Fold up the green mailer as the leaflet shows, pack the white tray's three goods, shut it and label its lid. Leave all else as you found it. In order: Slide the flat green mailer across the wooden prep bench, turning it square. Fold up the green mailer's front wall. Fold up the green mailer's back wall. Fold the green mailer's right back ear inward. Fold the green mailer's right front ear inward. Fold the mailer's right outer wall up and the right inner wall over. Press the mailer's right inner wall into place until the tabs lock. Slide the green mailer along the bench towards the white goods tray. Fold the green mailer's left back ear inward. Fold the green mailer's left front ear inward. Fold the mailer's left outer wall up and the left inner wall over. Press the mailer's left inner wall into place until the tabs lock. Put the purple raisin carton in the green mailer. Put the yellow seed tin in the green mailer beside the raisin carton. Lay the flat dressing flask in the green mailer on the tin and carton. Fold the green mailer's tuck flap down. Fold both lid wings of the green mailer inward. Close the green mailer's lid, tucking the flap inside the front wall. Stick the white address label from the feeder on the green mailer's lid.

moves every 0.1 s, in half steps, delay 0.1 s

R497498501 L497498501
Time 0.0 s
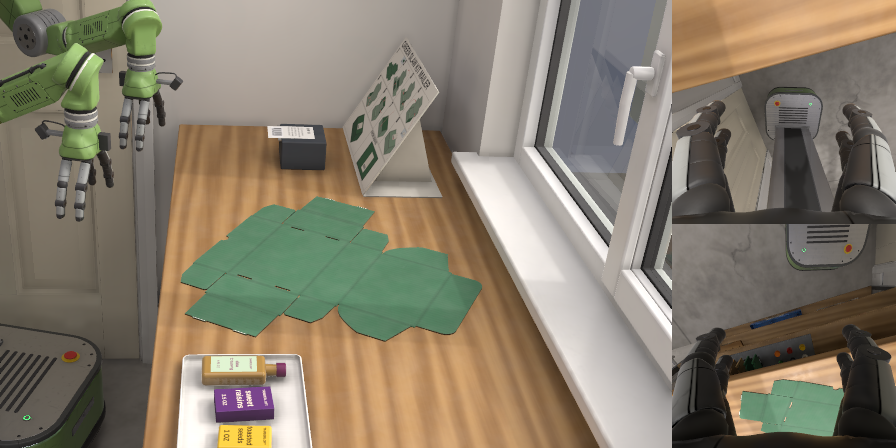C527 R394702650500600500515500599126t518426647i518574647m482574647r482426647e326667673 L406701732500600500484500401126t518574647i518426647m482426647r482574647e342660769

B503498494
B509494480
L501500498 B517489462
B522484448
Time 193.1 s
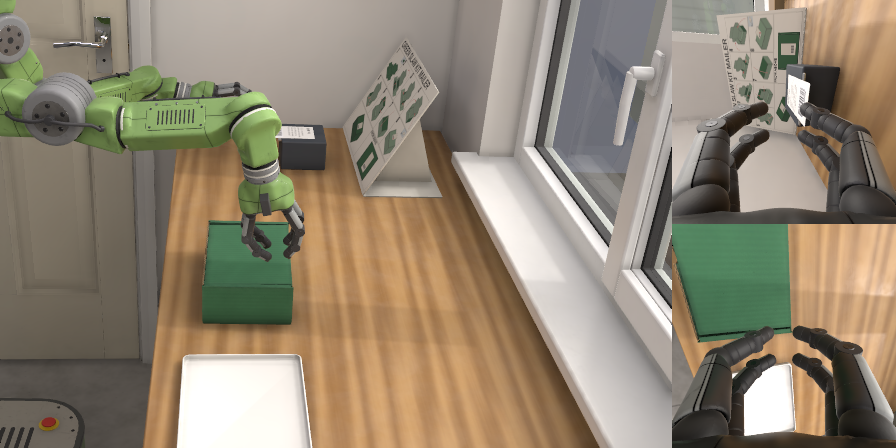C527 R488697604519597515598480506020t519482647i518518646m482518647r482482646e399638600 L460708785597523509477597498032t518524647i518475646m482476646r482524646e351681720

L529548503501500492500t500495500i500504500m500505500r500496500
L533534503500500494500t500495500i500504500m500504500r500496500
L533520503500500496500t500495500i500504500m500504500r500496500
L532510502t500495500i500504500m500505500r500496500
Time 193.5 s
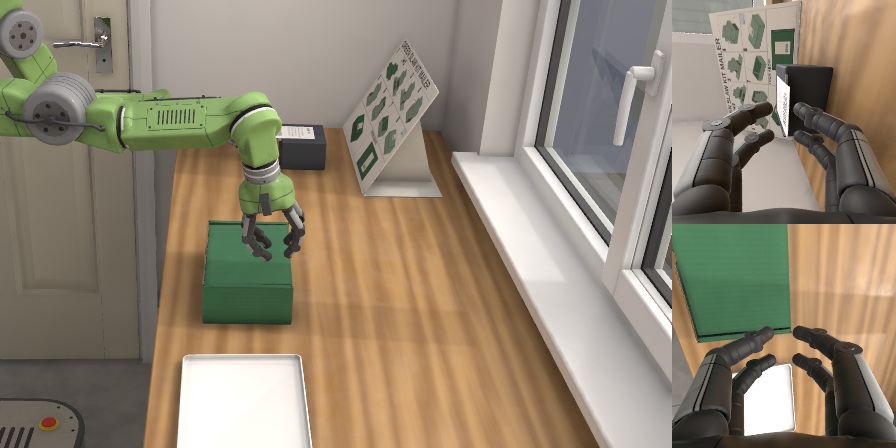C527 R488697604519597515598480506020t519482647i518518646m482518647r482482646e399638600 L468716786598518509482598499021t518517647i518480646m482481646r482520646e357679725

L528506500t500495500i500504500r500496500
R496498499 L520502499t500495500i500504500m500504500r500496500
L511500500t500495500i500504500m500505500r500496500
Lt500495500i500504500r500496500
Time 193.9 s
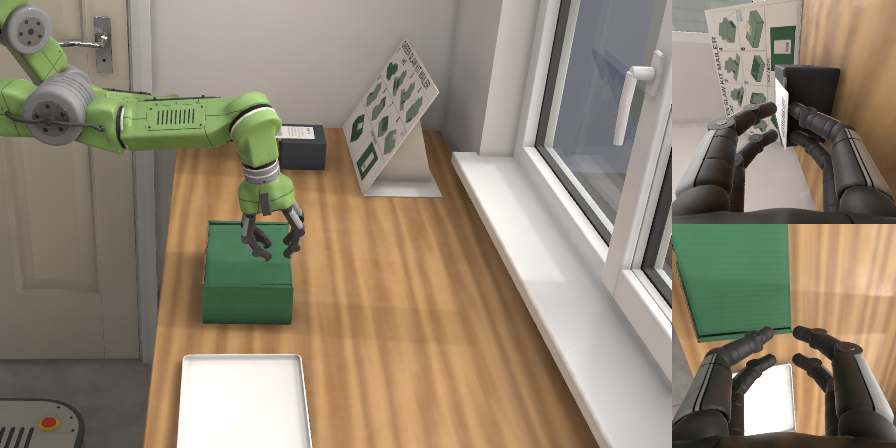C527 R488697604519597515598480506020t519482647i518518646m482518647r482482646e399638600 L473718786598517509483599498011t518511647i518485646m482486646r482515646e362676729

L499496497t500495500i500504500m500505500r500496500
L499490497t500495500i500504500m500505500r500496500
L498482499i500504500m500505500r500496500
L496472499499500502500i500505500m500505500r500496500
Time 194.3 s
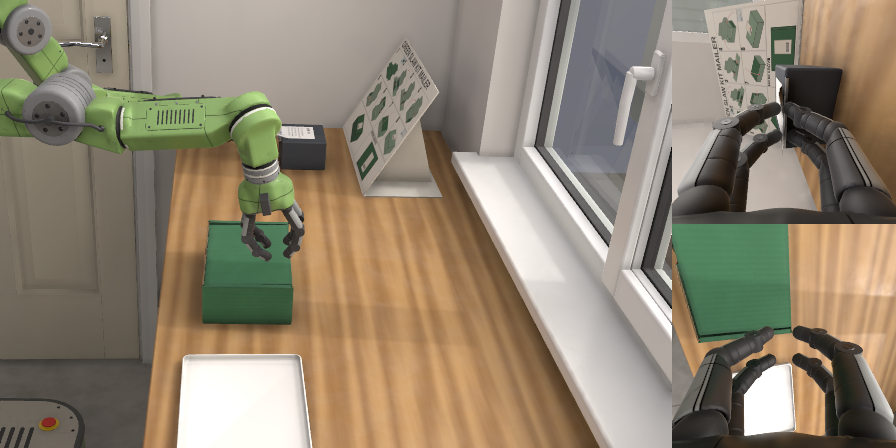C527 R488697604519597515598480506020t519482647i518518646m482518647r482482646e399638600 L474717786598517509483598498001t518505647i518489646m482491647r482511646e363676729

L493462497500500504500i500505500r500496500
L488454497i500500499m500500499r500495500
L484448498500500504500t500497499i500503499m500503499r500497499
L475444497500500506500t500493497i500508496m500508496r500493496
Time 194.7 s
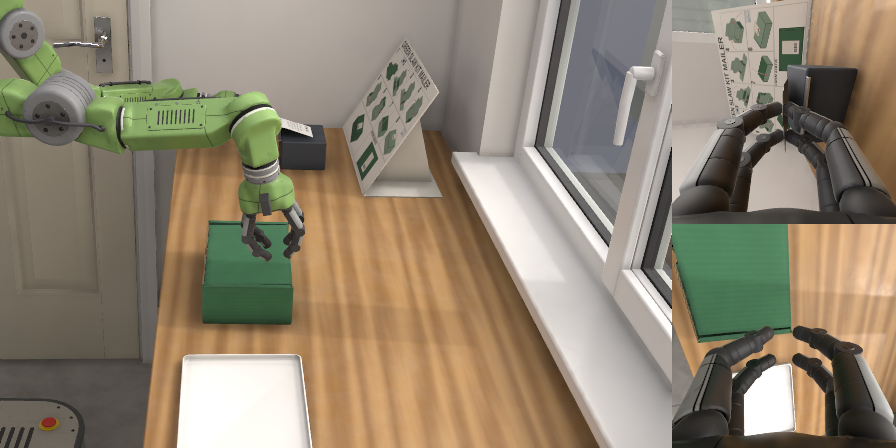C527 R488697604519597515598480506020t519482647i518518646m482518647r482482646e399638600 L472709786598520509480598498000t518505647i518491647m482493647r482508647e360677726

L465442497499500508500t500490495i500515494m500515493r500489494
L450450495499500508500t500489494i500517492m500516492r500486493
L445462493500500506500m500515493
L463478496500500504500t500490495
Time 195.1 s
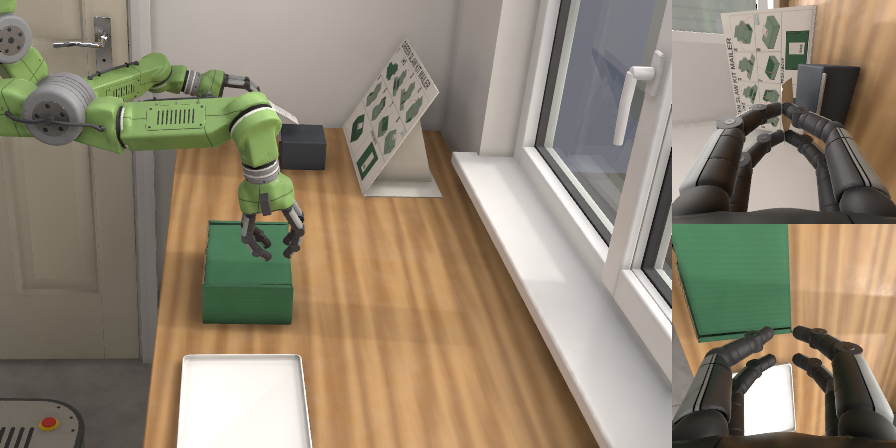C527 R488697604519597515598480506020t519482647i518518646m482518647r482482646e399638600 L463698785596526509474596498000t518504646i518492646m482495646r482507646e354679722

hold
Li500515493m500513494
hold
hold
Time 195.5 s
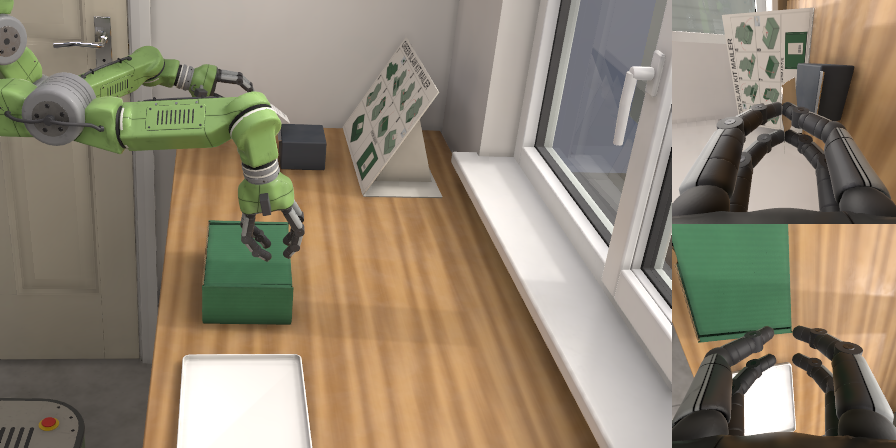C527 R488697604519597515598480506020t519482647i518518646m482518647r482482646e399638600 L461697785596528509472596498000t518503646i518492646m482496646r482507646e351679720

hold
L512486449494506504500
L525474400489512511500
L532468382488514514500
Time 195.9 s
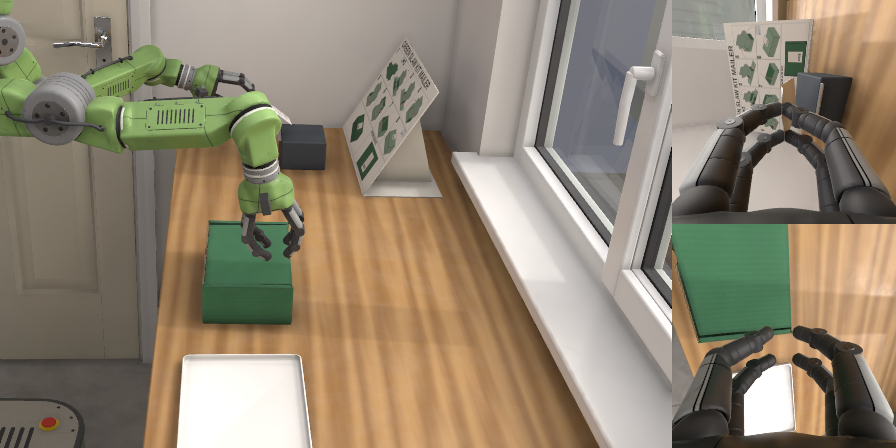C527 R488697604519597515598480506020t519482647i518518646m482518647r482482646e399638600 L463695778595530505470595496000t518503646i518492646m482496646r482507646e351680718

L532468382488514514500
L532472382486514514500
L530474383487514512500
L525478385489514511500
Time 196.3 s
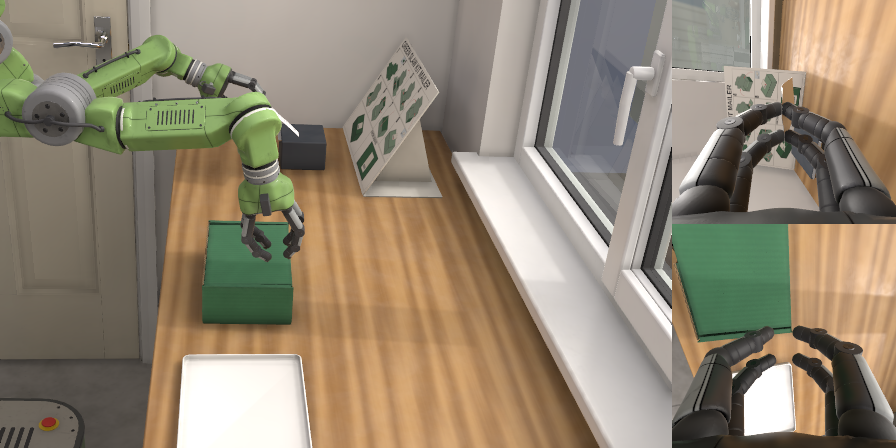C527 R488697604519597515598480506020t519482647i518518646m482518647r482482646e399638600 L471689748591541492458590490000t518503646i518492646m482496646r482507646e351678712

L519482383493510508500
L513486380494508504500
L509492381497506503500
L503500379
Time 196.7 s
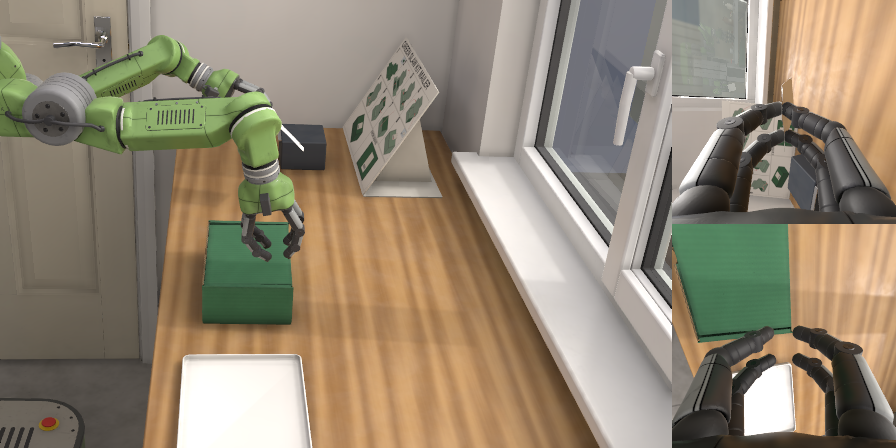C527 R488697604519597515598480506020t519482647i518518646m482518647r482482646e399638600 L474687723588545485453588488000t518503646i518492646m482496646r482507646e349678706

L499504379501500498500
L491510378501498496500
L486514378505496493500
L484518377506494491500
